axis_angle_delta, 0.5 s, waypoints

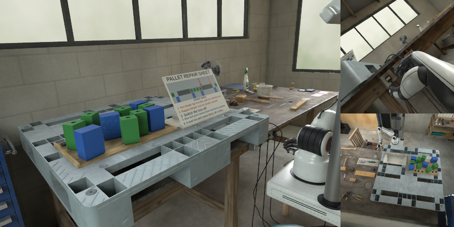R 275 -305 753, 77 63 -2, 61 -74 30, 54, tips 21 29 177, 29 104 178, 6 104 178, -18 105 172, -39 107 155. Base. Camera -223 1093 1396, 72 -63 -28, -67 -74 -6

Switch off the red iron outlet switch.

position: 0.0 0.2 -5.8; rotation: 0.81 -0.41 -0.42 4.7; gripper: 5.4; thumb: 0.0 0.0 0.0; little: 0.0 0.0 0.0
base: 0.0 0.0 0.0
